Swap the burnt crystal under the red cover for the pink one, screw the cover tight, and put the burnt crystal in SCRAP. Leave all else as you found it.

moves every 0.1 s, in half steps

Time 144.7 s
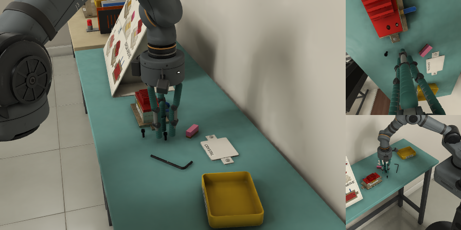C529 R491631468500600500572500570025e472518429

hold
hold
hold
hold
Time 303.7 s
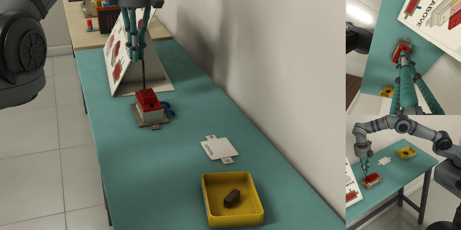C529 R472599511497600500501500600010e456517455

R498500495500474500500
R498500499500492500500
hold
R502500501500500500500
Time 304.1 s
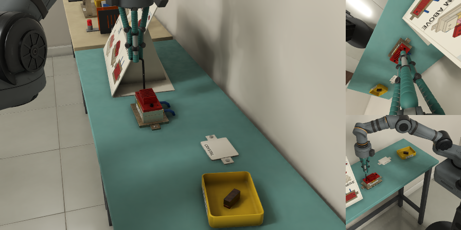C529 R472599510497600499489501599010e456516455

hold
R500500500
R500506500
R500510500
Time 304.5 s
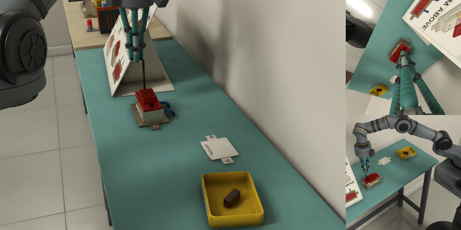C529 R472599510497600499489500599010e456517455

R500508500
hold
hold
hold
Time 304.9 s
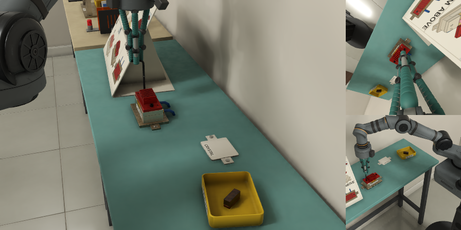C529 R472600510497600499489500599010e456517455

R501500503501522498500
R501502507501550498500
R504502511500572500500
R507502513500590500500
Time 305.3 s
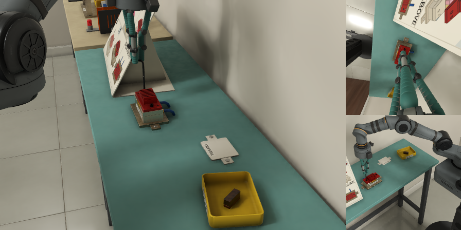C529 R473600512497600501530500595010e456517456

R511502514500602500500
R512502513498610499500
R515502510499614497500
R517502506501612498500e507508499
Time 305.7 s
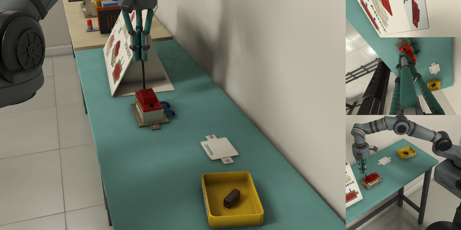C529 R475600514499600502589500545011e456519457

R517502502501606498500
R516502499500596500500
R514502498500576500500
R510502498500556500500
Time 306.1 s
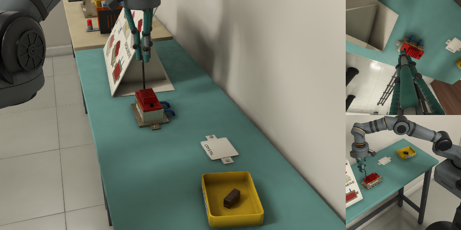C529 R478600514500600503599500486013e457520457

R507502499500534500500
hold
R503502499
hold
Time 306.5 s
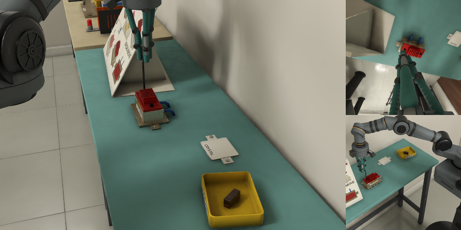C529 R478600514501600503598500478013e458520457

R503502499500512500500
R506502496500530500500
R509502496500550500500
R509502496500554500500
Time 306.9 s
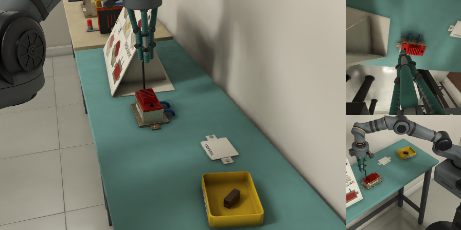C529 R479600514501600503591500459014e458519457

R507502495500546500500
R504502496500530500500
hold
hold
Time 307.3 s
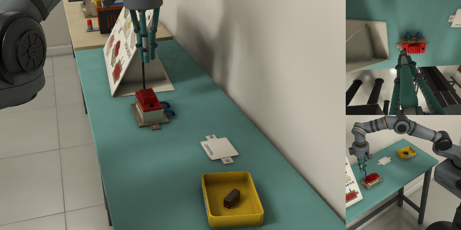C529 R479600513501600503585500447015e458519456

R500502500498486499500
R496502503498464499500
R494502504500456500500
R494500504500456500500
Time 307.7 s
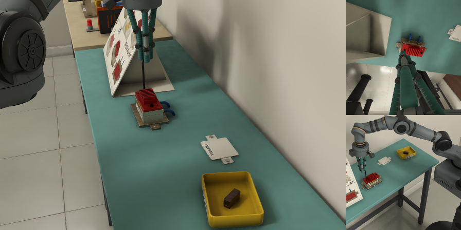C529 R479600514501600503596500473010e458519457

R496498503499472502500
R497494501499490502500
R497492501500496500500
R498492499
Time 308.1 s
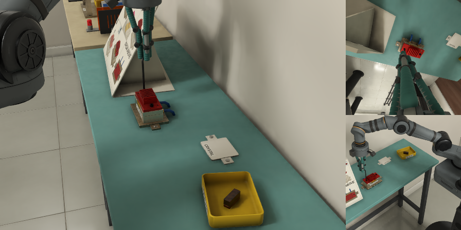C529 R478599514500600503598500482010e457519457

R498494499
hold
hold
R501472498500502500500
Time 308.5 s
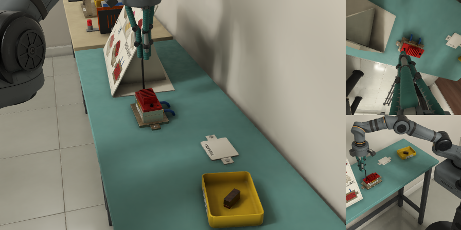C529 R478598514500600503598500482010e457518457

R502446487500506500500
R504450448500512500500
R505474406497518501500
R508494386497520501500e514442402
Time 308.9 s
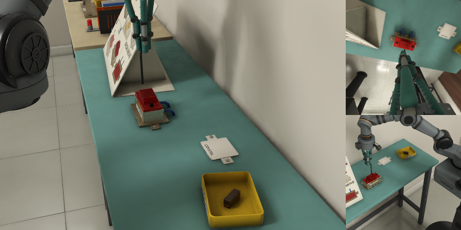C529 R479589500501600503596500472010e458508447

R506506380497520501500
R505512382496518503500
R505512384496518503500
R505512382496518503500
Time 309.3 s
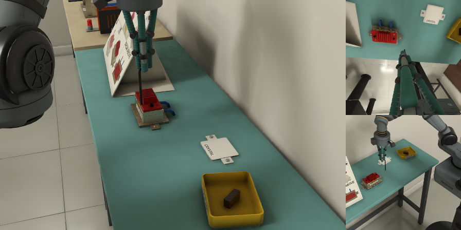C529 R480592475501600502591500458010e460497425

R505516386496518503500
R505542406497520501500
R503568432497520501500
R508576462497514501500
